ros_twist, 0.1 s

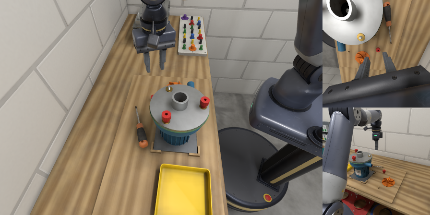R 516 332 252, 1 0 -100, 64 77 1, 36. Base. Camera 262 693 596, 33 -52 -78, -85 -53 0

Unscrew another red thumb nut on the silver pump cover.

twist: {linear: {x: -0.160, y: 0.167, z: 0.000}, angular: {x: 0.03, y: -0.03, z: -1.69}}
gripper: {position: 0.036}
cmd_vel: {linear: {x: 0.000, y: 0.000}, angular: {z: 0.00}}
